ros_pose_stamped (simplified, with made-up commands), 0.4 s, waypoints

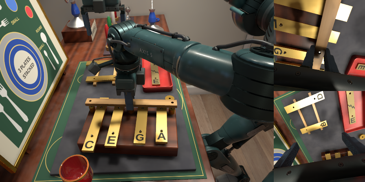R 546 -300 221, 1 0 -100, -96 27 -1, 110. L 509 -65 93, 1 0 -100, -27 -96 0, 23. Base. Camera 543 380 504, -10 -76 -64, -98 17 -6
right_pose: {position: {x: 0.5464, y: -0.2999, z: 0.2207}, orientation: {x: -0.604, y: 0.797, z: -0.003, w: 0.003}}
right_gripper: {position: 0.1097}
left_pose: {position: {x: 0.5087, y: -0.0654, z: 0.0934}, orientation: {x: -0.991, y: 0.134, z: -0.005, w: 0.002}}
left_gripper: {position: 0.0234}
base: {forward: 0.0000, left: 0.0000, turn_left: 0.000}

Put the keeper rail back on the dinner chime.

right_pose: {position: {x: 0.5468, y: -0.3007, z: 0.2212}, orientation: {x: -0.606, y: 0.795, z: -0.003, w: 0.004}}
left_pose: {position: {x: 0.5087, y: -0.0654, z: 0.0834}, orientation: {x: -0.992, y: 0.129, z: -0.005, w: 0.001}}
left_gripper: {position: 0.0017}
base: {forward: -0.0001, left: -0.0001, turn_left: 0.000}
